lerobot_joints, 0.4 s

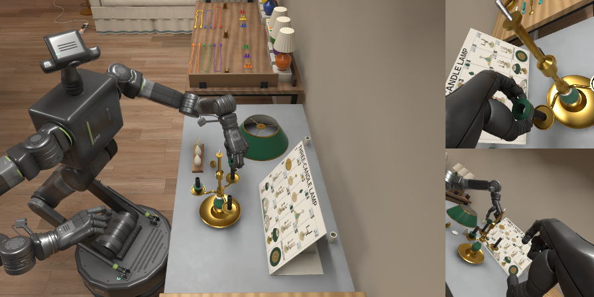R joints 99 112 -91 113 161 -58 -77, 329 -371 343, 35 54 -77, 42 64 64, 37, tips 15 11 113, 15 83 114, 6 44 74, -10 40 66, -21 39 59. L joints 60 24 -35 91 55 -87 -2, 564 105 224, 0 0 -100, -73 69 0, 28, tips 16 -24 124, 24 -68 125, 6 -68 125, -10 -43 56, -22 -42 51. Torso joints 259. Base. Camera 843 -809 1197, -24 69 -69, 94 33 0
{"right_j1.pos": 98.8, "right_j2.pos": 111.7, "right_j3.pos": -91.2, "right_j4.pos": 112.8, "right_j5.pos": 161.4, "right_j6.pos": -58.1, "right_j7.pos": -77.0, "right_grip.pos": 39, "right_thumb_x.pos": 15.2, "right_thumb_y.pos": 11.1, "right_thumb_z.pos": 113.3, "right_index_x.pos": 15.1, "right_index_y.pos": 83.0, "right_index_z.pos": 114.2, "right_middle_x.pos": 6.3, "right_middle_y.pos": 43.9, "right_middle_z.pos": 74.2, "right_ring_x.pos": -9.8, "right_ring_y.pos": 40.4, "right_ring_z.pos": 66.2, "right_little_x.pos": -21.4, "right_little_y.pos": 39.2, "right_little_z.pos": 59.3, "left_j1.pos": 60.2, "left_j2.pos": 23.6, "left_j3.pos": -35.3, "left_j4.pos": 91.3, "left_j5.pos": 54.8, "left_j6.pos": -87.2, "left_j7.pos": -2.4, "left_grip.pos": 30, "left_thumb_x.pos": 16.3, "left_thumb_y.pos": -24.4, "left_thumb_z.pos": 124.5, "left_index_x.pos": 23.6, "left_index_y.pos": -68.0, "left_index_z.pos": 125.4, "left_middle_x.pos": 6.5, "left_middle_y.pos": -67.7, "left_middle_z.pos": 124.9, "left_ring_x.pos": -9.7, "left_ring_y.pos": -43.3, "left_ring_z.pos": 55.6, "left_little_x.pos": -22.0, "left_little_y.pos": -41.6, "left_little_z.pos": 51.0, "t1.pos": 258.8, "forward.pos": 0.0, "left.pos": 0.0, "turn_left.pos": 0.0}

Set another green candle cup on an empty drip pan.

{"right_j1.pos": 98.8, "right_j2.pos": 111.7, "right_j3.pos": -91.2, "right_j4.pos": 112.8, "right_j5.pos": 161.4, "right_j6.pos": -58.1, "right_j7.pos": -77.0, "right_grip.pos": 39, "right_thumb_x.pos": 15.1, "right_thumb_y.pos": 11.1, "right_thumb_z.pos": 113.3, "right_index_x.pos": 15.1, "right_index_y.pos": 82.9, "right_index_z.pos": 114.3, "right_middle_x.pos": 6.3, "right_middle_y.pos": 43.9, "right_middle_z.pos": 74.3, "right_ring_x.pos": -9.9, "right_ring_y.pos": 40.2, "right_ring_z.pos": 65.8, "right_little_x.pos": -20.8, "right_little_y.pos": 38.9, "right_little_z.pos": 59.5, "left_j1.pos": 59.6, "left_j2.pos": 23.7, "left_j3.pos": -35.4, "left_j4.pos": 91.2, "left_j5.pos": 54.6, "left_j6.pos": -86.7, "left_j7.pos": -2.6, "left_grip.pos": 14, "left_thumb_x.pos": 16.3, "left_thumb_y.pos": -39.4, "left_thumb_z.pos": 120.5, "left_index_x.pos": 22.9, "left_index_y.pos": -59.3, "left_index_z.pos": 123.2, "left_middle_x.pos": 6.3, "left_middle_y.pos": -61.3, "left_middle_z.pos": 122.9, "left_ring_x.pos": -9.8, "left_ring_y.pos": -43.5, "left_ring_z.pos": 55.5, "left_little_x.pos": -21.6, "left_little_y.pos": -41.6, "left_little_z.pos": 51.0, "t1.pos": 258.8, "forward.pos": 0.1, "left.pos": 0.0, "turn_left.pos": 0.0}
